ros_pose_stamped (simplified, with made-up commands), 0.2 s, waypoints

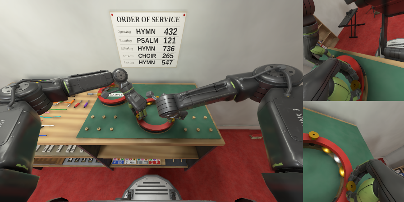R 406 -109 71, 0 2 -100, 70 -71 -2, 18, tips 14 29 124, 24 62 125, 6 61 125, -10 42 56, -22 42 51. L 427 74 71, 0 1 -100, 58 81 1, 19, tips 16 -30 123, 23 -63 124, 6 -64 125, -10 -43 56, -22 -42 51. Base. Head 0 46. Camera 102 1 519, 70 0 -72, 0 -100 0
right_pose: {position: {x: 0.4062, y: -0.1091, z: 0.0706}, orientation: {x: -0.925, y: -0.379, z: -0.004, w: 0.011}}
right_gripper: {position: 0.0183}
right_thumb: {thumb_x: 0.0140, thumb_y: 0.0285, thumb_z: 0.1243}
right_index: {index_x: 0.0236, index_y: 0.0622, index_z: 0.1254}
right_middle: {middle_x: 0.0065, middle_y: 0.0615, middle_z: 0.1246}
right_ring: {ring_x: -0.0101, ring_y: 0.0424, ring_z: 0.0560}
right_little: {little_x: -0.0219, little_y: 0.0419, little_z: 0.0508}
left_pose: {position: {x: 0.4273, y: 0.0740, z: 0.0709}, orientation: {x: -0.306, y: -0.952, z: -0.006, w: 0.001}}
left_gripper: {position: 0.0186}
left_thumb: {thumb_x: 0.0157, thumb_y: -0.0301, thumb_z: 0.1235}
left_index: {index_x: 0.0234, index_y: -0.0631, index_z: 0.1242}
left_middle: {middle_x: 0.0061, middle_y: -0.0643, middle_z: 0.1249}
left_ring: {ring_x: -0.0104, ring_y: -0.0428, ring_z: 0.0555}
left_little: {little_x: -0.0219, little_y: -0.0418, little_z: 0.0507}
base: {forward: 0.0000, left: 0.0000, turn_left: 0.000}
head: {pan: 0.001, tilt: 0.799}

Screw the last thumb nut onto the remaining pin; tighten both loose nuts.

right_pose: {position: {x: 0.4062, y: -0.1087, z: 0.0682}, orientation: {x: -0.981, y: -0.196, z: 0.003, w: 0.008}}
right_gripper: {position: 0.0033}
right_thumb: {thumb_x: 0.0183, thumb_y: 0.0424, thumb_z: 0.1208}
right_index: {index_x: 0.0231, index_y: 0.0554, index_z: 0.1234}
right_middle: {middle_x: 0.0059, middle_y: 0.0570, middle_z: 0.1230}
right_ring: {ring_x: -0.0106, ring_y: 0.0419, ring_z: 0.0566}
right_little: {little_x: -0.0212, little_y: 0.0411, little_z: 0.0515}
left_pose: {position: {x: 0.4273, y: 0.0730, z: 0.0703}, orientation: {x: -0.471, y: -0.882, z: -0.004, w: 0.004}}
left_gripper: {position: 0.0036}
left_thumb: {thumb_x: 0.0140, thumb_y: -0.0416, thumb_z: 0.1204}
left_index: {index_x: 0.0227, index_y: -0.0609, index_z: 0.1241}
left_middle: {middle_x: 0.0058, middle_y: -0.0591, middle_z: 0.1231}
left_ring: {ring_x: -0.0102, ring_y: -0.0427, ring_z: 0.0556}
left_little: {little_x: -0.0215, little_y: -0.0418, little_z: 0.0507}
